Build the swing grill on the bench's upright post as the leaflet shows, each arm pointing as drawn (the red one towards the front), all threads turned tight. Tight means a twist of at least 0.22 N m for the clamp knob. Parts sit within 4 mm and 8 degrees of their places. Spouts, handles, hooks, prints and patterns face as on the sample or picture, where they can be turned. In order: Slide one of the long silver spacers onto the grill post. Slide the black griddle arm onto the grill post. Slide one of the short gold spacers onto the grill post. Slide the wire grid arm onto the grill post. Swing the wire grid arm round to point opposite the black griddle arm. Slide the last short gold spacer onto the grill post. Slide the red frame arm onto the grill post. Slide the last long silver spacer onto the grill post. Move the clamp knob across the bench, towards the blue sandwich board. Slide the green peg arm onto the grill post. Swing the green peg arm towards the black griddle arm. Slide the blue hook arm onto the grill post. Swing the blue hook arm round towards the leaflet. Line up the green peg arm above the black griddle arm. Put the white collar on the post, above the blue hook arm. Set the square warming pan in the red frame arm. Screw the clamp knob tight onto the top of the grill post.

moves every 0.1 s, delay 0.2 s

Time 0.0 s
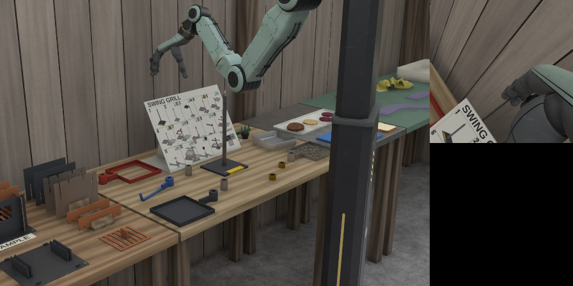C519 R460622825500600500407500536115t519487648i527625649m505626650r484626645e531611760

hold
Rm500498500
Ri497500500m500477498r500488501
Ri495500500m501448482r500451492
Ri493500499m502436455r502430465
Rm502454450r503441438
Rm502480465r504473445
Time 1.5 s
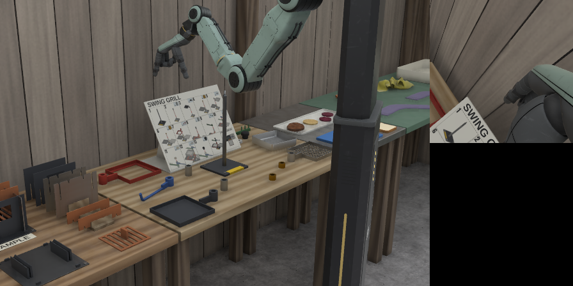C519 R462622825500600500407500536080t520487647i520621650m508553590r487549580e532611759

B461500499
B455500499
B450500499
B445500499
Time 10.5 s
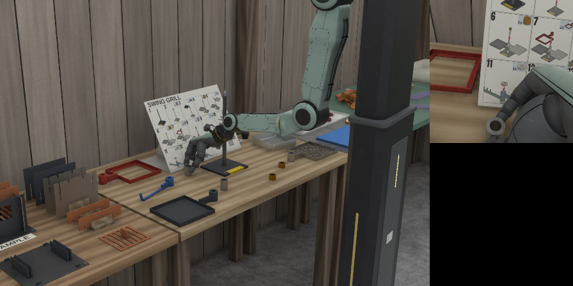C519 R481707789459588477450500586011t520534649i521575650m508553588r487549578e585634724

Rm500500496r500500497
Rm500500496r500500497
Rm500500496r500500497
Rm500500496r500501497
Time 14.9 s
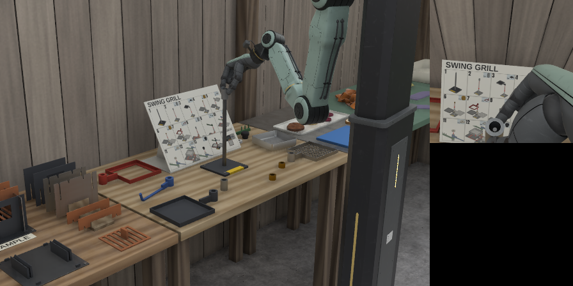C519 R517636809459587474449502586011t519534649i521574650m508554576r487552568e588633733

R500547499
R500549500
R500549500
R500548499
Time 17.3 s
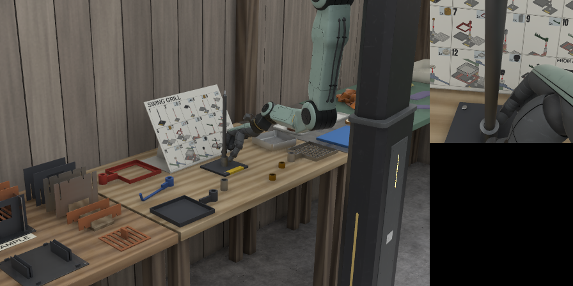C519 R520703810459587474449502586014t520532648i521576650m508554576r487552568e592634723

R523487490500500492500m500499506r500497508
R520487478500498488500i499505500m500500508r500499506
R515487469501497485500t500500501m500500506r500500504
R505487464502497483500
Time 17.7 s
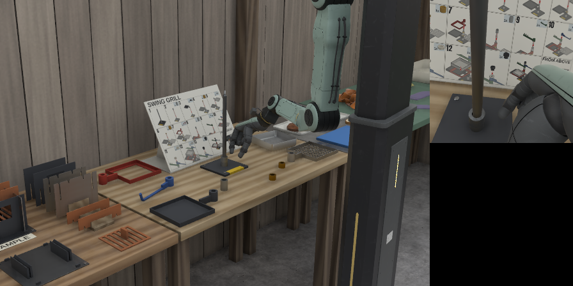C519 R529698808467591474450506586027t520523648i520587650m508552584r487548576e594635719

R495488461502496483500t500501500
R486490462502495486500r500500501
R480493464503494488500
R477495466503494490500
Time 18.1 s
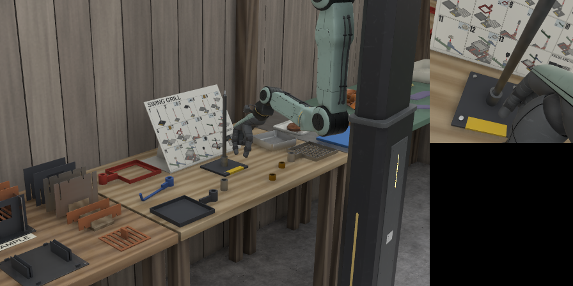C519 R530692790493597476448517584027t520524649i519588650m508552589r487549579e600634708

R476497466503495493500
R475498466504495494500
R474500464504495495500
R474501463504495497500
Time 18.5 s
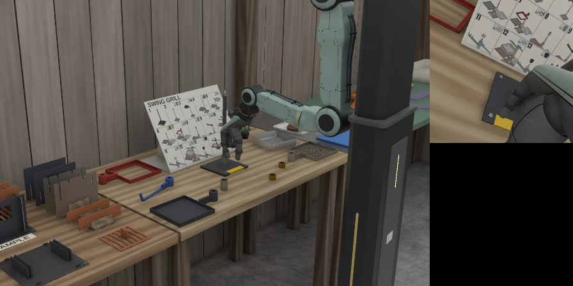C519 R521691777507598482444519581027t520524648i519588650m508552589r487549580e602634708

R475502462505495498500
R476503460505496498500
R478505459505496499500
R480506458505496500500
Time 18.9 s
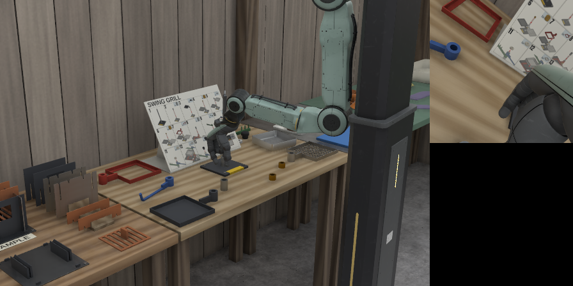C519 R508692758514599492439515578027t520524648i519588650m508552589r487549580e603634712

R482507457505496500500
R484507456506496500500
R486508455506496501500
R488509458505497501500
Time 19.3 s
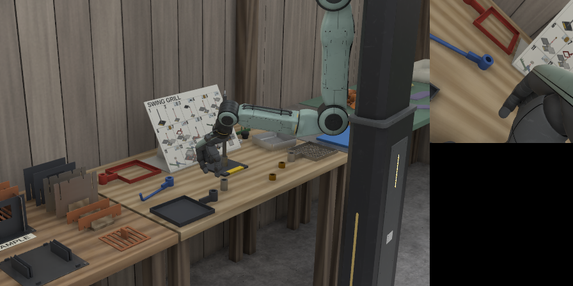C519 R501694742515599502435509576027t520524648i519588650m508552589r487549580e601635714

R490508461504498501500
R493506470502498501500
R496504481501498501500
R498502491
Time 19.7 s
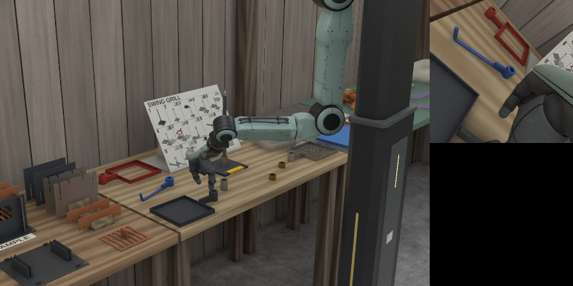C519 R495698723513598512432501573027t520524648i519588650m508552589r487549580e596635715

R500501497500500500500
hold
hold
R499503501i500499500
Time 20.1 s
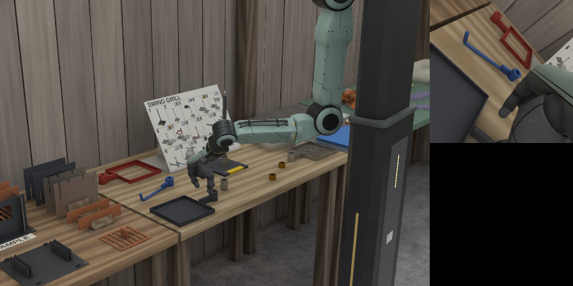C519 R495698721513598512431500573027t520524648i519588650m508552589r487549580e595635715

R499506501t499504500i500495500
R499510500t500504500
R499514500t500504500i501494500
R499516500499500500500t500504500i501494500
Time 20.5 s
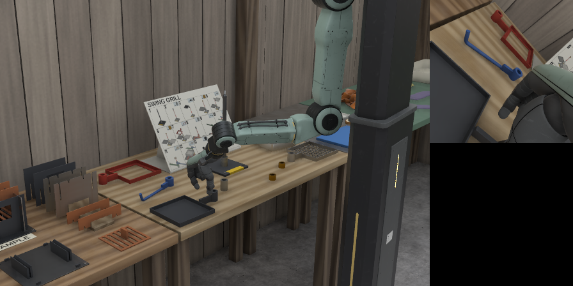C519 R494701721513598512431500573023t519527648i520585650m508552589r487549580e594635715

R499516500i501494500
R500514500t500503500i500494500
R500510500t500504500i500495500
R500507500t500504500i501494500
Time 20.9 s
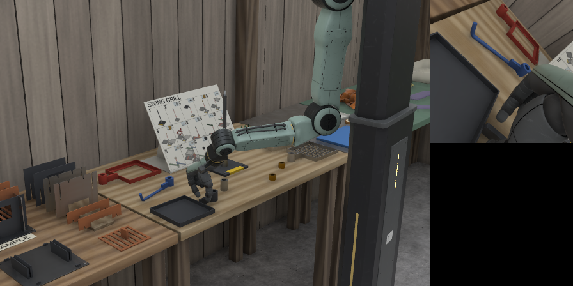C519 R494707721513599511431501573016t520530649i521579650m508552589r487549580e593635715

R500504500t500504500i501494500
R500502500t500504500i501494500
Rt500504500i501494500
Rt499504500i500494500
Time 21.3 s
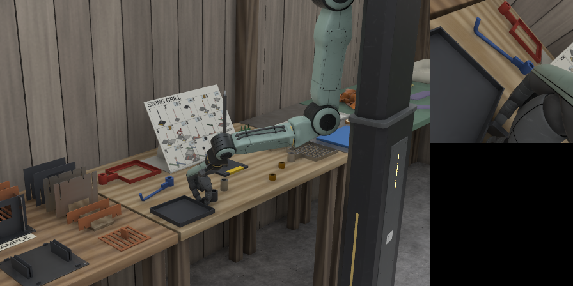C519 R494710721513599511431501573008t520534649i521572650m508552589r487549580e593635715

Rt499504500i500494500
Rt500504500i501495500
Rt500505500i500499499
Rt500505500
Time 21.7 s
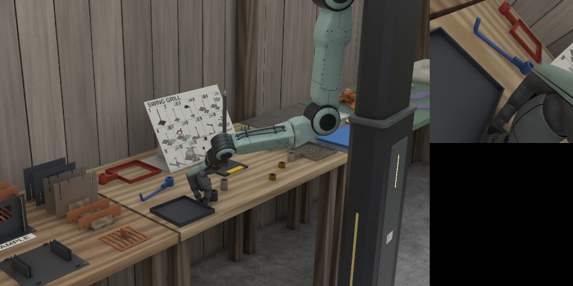C519 R494710721513599511431501573000t519540649i522566651m508552589r487549580e593635715

Rt500501500i500497499
Rt502514495i503482494m500500498r500500498
Rt503529488i506468486m500500496r500500496
Rt505539481i508460478
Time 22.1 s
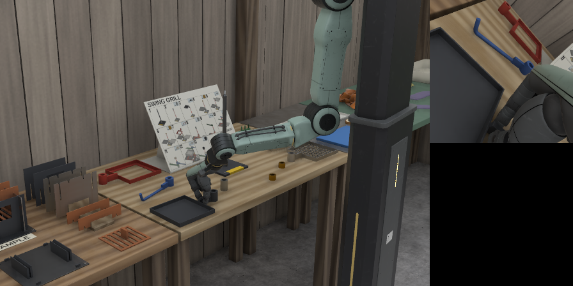C519 R494710721513599511431501573000t519541649i522564651m508552589r487549579e593635715

Rm500500496r500500496
Rt505540481i508460477m500500496r500500497
Rm500500496r500500497
Rm500500496r500501497
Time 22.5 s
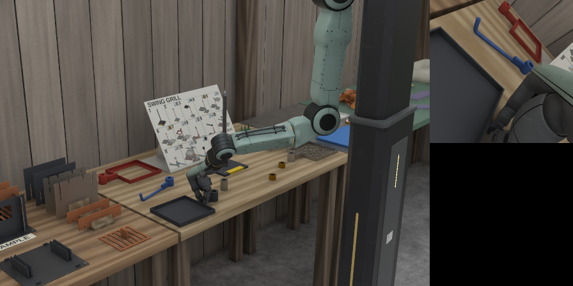C519 R494710721513599511431500573000t520543648i523562650m508552583r487549574e593635715

R500500500500500500500
R500498499501500499500m500500496r500501497
R499494498501500498500
R498489498503500497500m500501497r500501497
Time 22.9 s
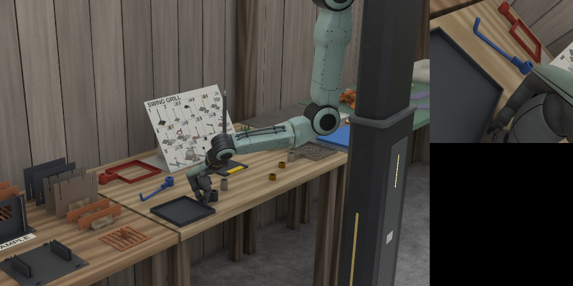C519 R494710721513598512432500573000t520543648i523562650m508552580r487550571e593635715

R496483497504499496500
R495477495505499495500
R493471493505500494500m500501499r499501499
R491469491505500494500
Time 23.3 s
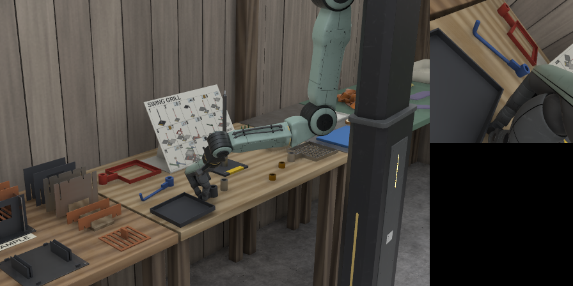C519 R493704720519597518431500573000t520542649i523562650m508553576r487551568e588635713

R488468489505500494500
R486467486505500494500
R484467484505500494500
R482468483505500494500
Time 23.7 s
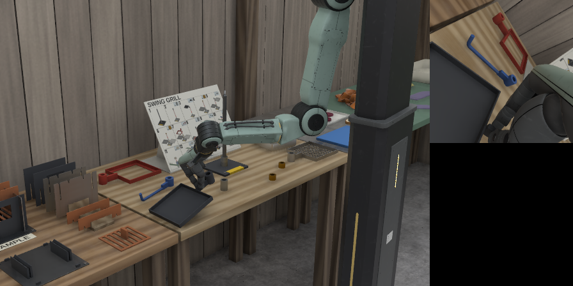C519 R490692717526593525431500573000t520542649i523562650m508554575r486552567e582634711

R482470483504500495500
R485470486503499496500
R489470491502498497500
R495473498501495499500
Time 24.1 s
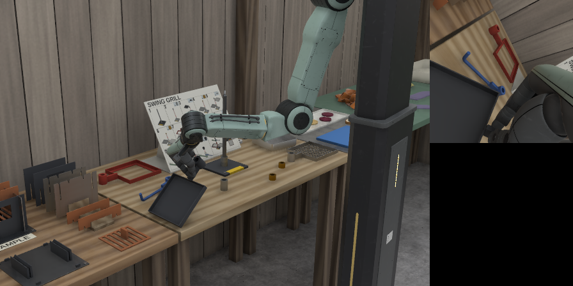C519 R482679710533589532431500573000t520542649i523562650m508554575r486552567e568631705

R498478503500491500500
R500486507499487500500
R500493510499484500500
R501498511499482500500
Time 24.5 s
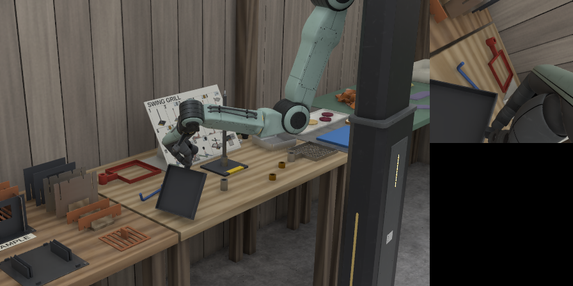C519 R480669710531587538422500563000t520542649i523562650m508554575r486552567e567630704

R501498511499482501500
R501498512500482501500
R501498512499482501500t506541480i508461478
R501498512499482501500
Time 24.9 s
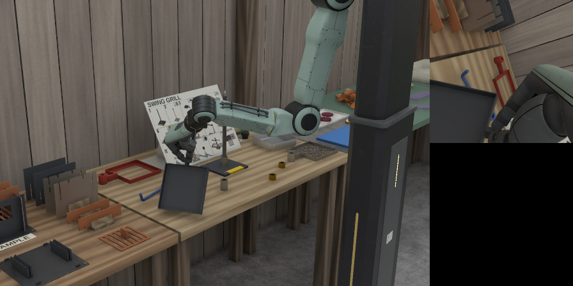C519 R480670715521587544409500542000t520542649i523562650m508554575r486552567e575633708

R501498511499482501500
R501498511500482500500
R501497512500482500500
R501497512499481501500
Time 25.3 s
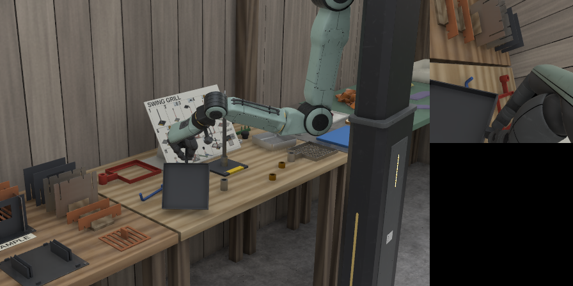C519 R479670721508587548401500515000t520542649i522562650m508554575r486552567e586634713

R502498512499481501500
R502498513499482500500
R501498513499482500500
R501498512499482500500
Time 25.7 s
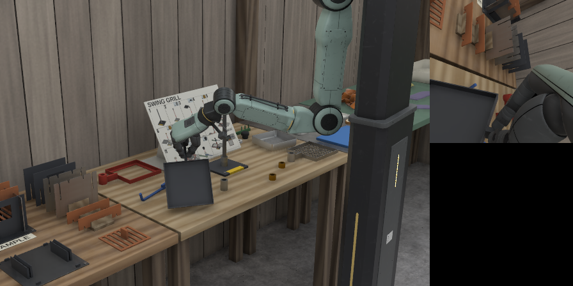C519 R479670727492587548401500483000t520542649i522562650m508554575r486552567e597635715

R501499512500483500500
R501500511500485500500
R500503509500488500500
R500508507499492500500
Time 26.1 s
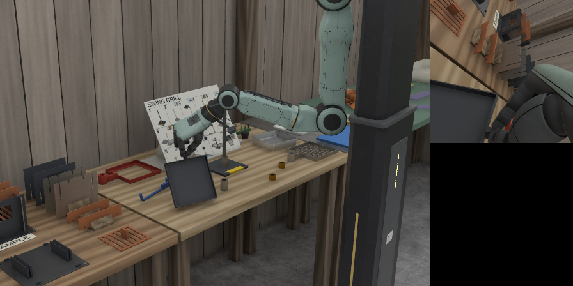C519 R479671732479587544409500458000t519542649i522562650m508554575r486552567e600635715

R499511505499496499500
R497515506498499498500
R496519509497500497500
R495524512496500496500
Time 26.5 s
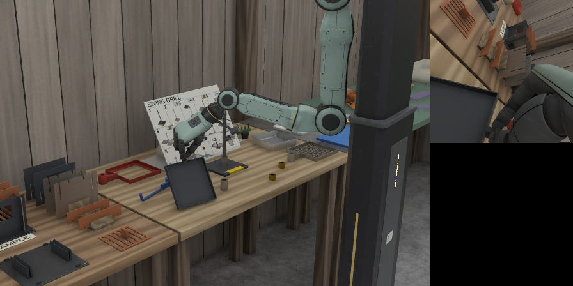C519 R477675736475588541413499451000t519542648i522562650m508554575r486552567e599635714

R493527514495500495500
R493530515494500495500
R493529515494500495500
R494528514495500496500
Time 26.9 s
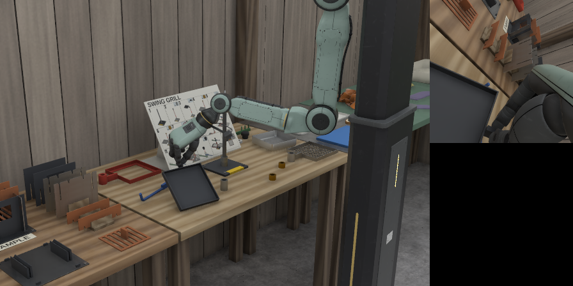C519 R473686743480592534413499451000t518542648i522562650m508554575r486552567e591635716

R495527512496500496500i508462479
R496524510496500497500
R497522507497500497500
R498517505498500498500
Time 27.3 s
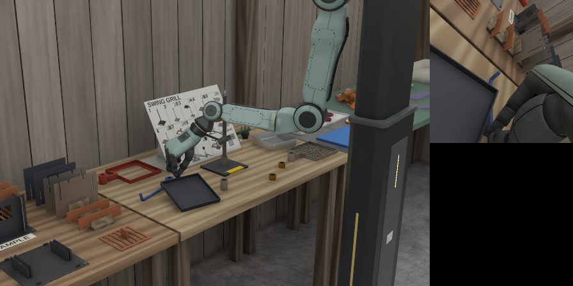C519 R470697748484595527413500451000t518542649i522562650m508554575r486552567e584634719

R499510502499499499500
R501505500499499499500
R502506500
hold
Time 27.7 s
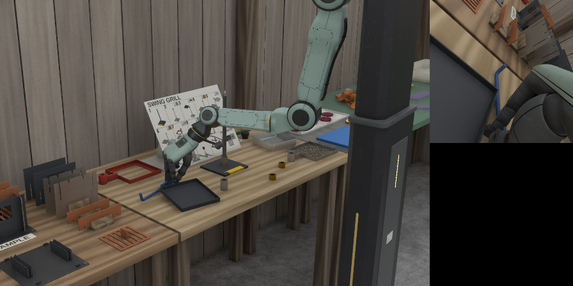C519 R469702750485596523413499451000t518542648i523562650m508554575r486552567e579633722

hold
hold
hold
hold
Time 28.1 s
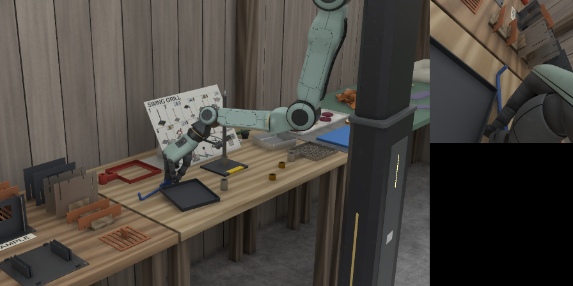C519 R469702750485596523413499451000t518542648i523562650m508554575r486552567e579633722

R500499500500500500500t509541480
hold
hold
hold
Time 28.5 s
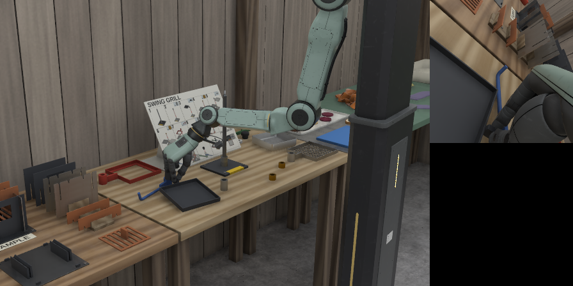C519 R469702750485596522413498451000t519542649i523562650m508554575r486552567e579633722

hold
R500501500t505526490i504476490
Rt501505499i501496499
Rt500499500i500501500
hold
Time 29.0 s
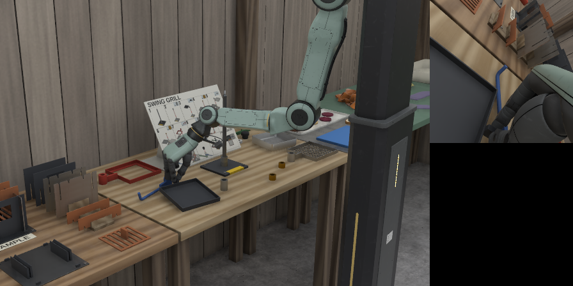C519 R469702750485596523413498451000t518541649i523562650m508554575r486552567e579633722

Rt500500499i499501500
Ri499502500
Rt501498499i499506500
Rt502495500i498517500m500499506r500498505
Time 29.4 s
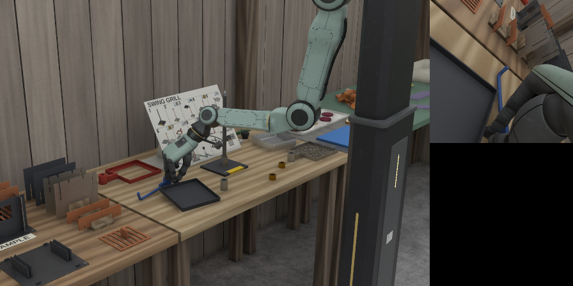C519 R469702750485596523413499451001t518538649i523562650m508554575r486552567e579633722

Rt502494500i498520498m500499507r501497508
Rt501497500i499514498m500500507r501497508
Rt500501500i500503499m500497505r501499506
Rt500503500i500497501m500498505r500500504
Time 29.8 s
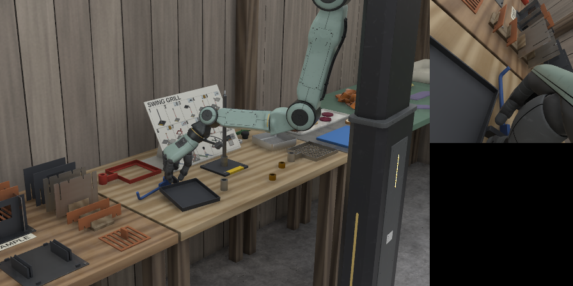C519 R469703750486596523413499451013t520533648i521577649m508553581r486549574e579633722

Rt500503500i500496501m500499504r500500503
Rt500503500m499502504
Ri500498500m500501502r500500501
Rm500501502
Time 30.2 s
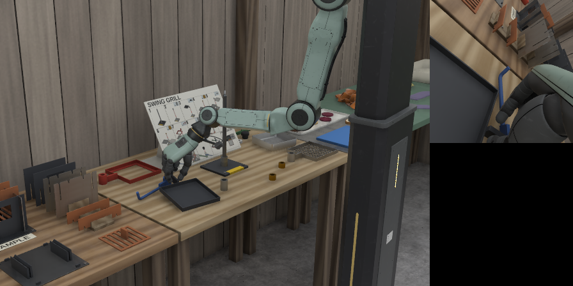C519 R469702750486596523413499451009t520536648i521577650m508551587r487548579e579633722

R500501500
R501505500501500499500
R502508500502500499500
R501508500502499500500
R499507501502499500500
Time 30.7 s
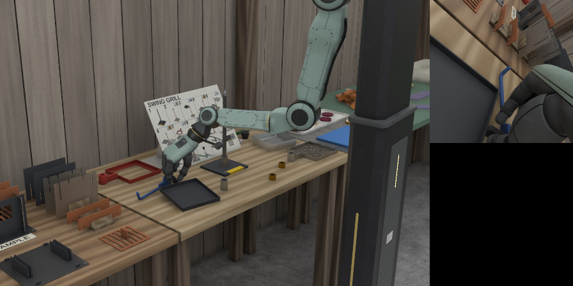C519 R469703750486596523413499451007t520537648i521575650m508552589r487548579e579633722

R498507502502499500500
R499506502502499501500
R500504501501499501500
R500502500
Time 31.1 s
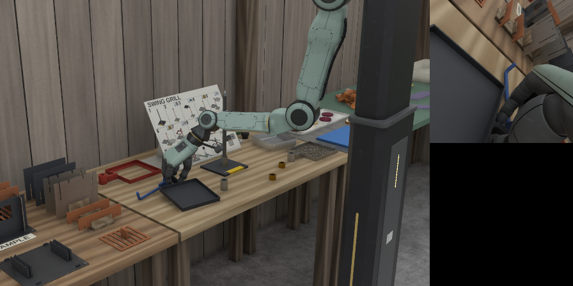C519 R469707751486595526414501450007t520537648i521575650m508552589r487548579e578633722

R500501500
hold
hold
hold
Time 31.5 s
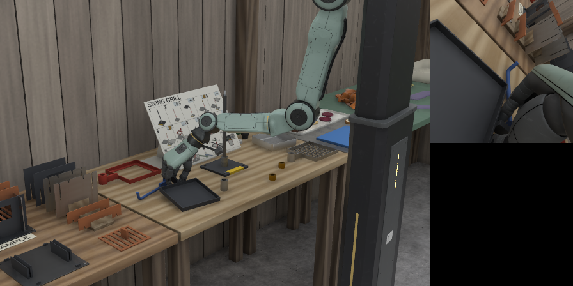C519 R469708751485595527414501449007t520537648i521575650m508552589r487548579e578633723

Rt500502500i500497500
Rt500504500i501495500
Rt500504500
Rt500504500i501495500
Rt500504500i500495500
Rt500499500i500495500
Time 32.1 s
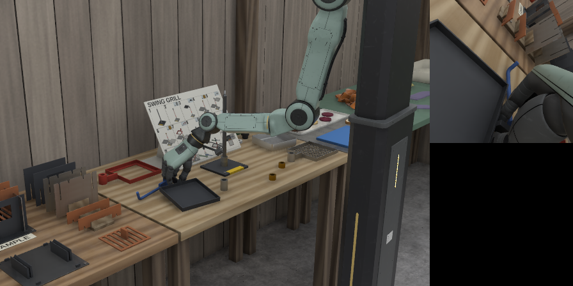C519 R469708751485595527414501449002t520541649i522571650m508553589r487548579e578633722

Ri500495500
Rt500503499i501494499
Rt501515496i502487495m500500497r500500498
Rt502521493i503483492m500499496r500500496
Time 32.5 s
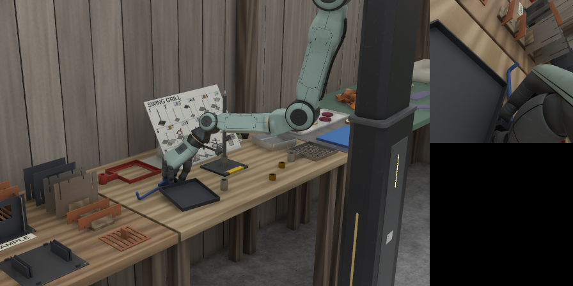C519 R469708751485595527414501449000t520540649i522566651m508553589r487548579e578633723

Rt502519494
Rt502519494i503483493m500500496r500500496
Rt502518494m500500496r500500497
Rm500500496r500500497
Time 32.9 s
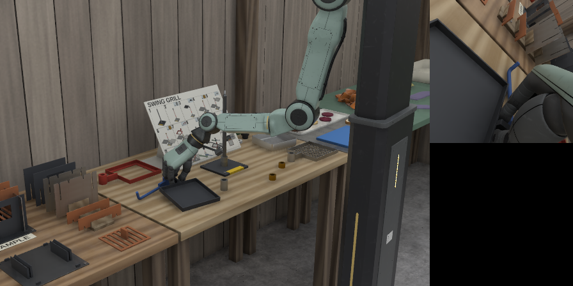C519 R469708751485595527414501449000t520544648i522564650m508552586r487548576e578633723

Rm500500496r500501497
hold
Rm500500496r500501497
hold
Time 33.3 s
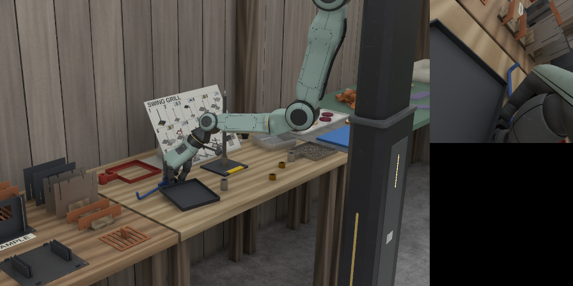C519 R469708751485595527414501449000t520544648i522565650m508552580r487549572e578633723

Rm500501497r500501497
hold
hold
Rm500501499r500501499
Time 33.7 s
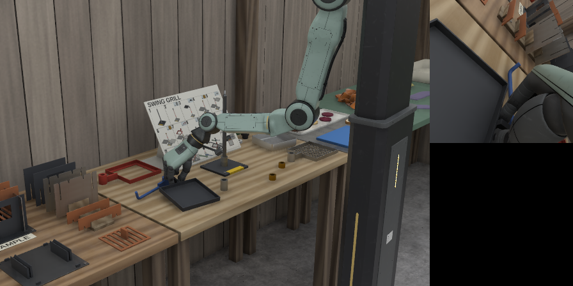C519 R469708751485595527414501449000t519544648i522565650m508553576r487550568e578633723

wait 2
R500498500t501510497i502490496
Rt500501500i500499500
Rt500499500i500501500
hold
Rt500500499i500501499
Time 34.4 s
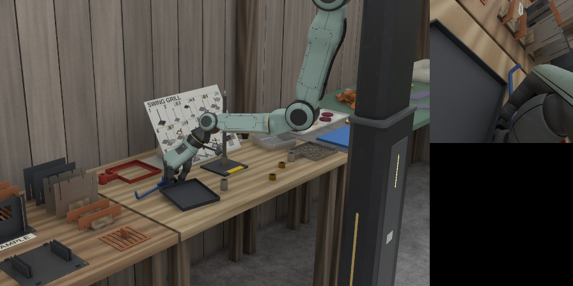C519 R469708751485595527414501449000t519543649i522566650m508554576r487551567e578633723

Rt500500499
Rt500497500i499504500
Rt500497500
hold
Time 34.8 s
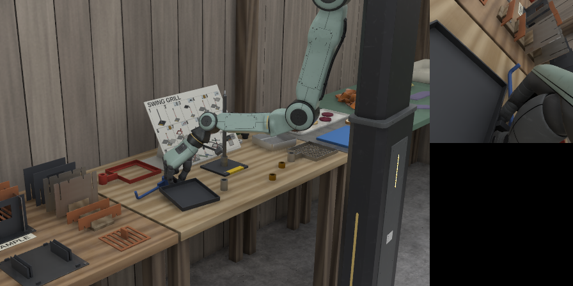C519 R469708751485595527414501449001t519541648i522567649m508554576r487551567e578633723

Ri500502500m500500502r500499502
Rt501500500
R500501500m500499502
R500501500500499500500
hold
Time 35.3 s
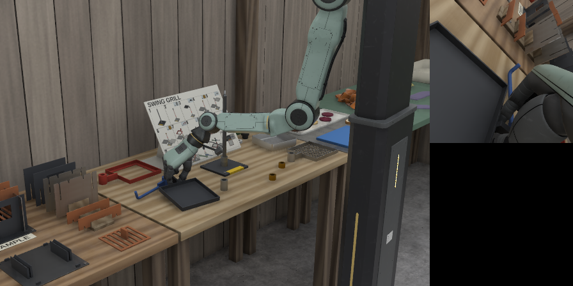C519 R469708751485595527414501449005t519539648i521571650m508554577r487550569e578633723

R500501500499499500500t501499500i500501500m500499512r500498511
R500502500t500503499i500497499m500499511r500498510
Rt501507498i501493498m500500505r500500505
R500501500t502512497i502489496m500500496r500500497
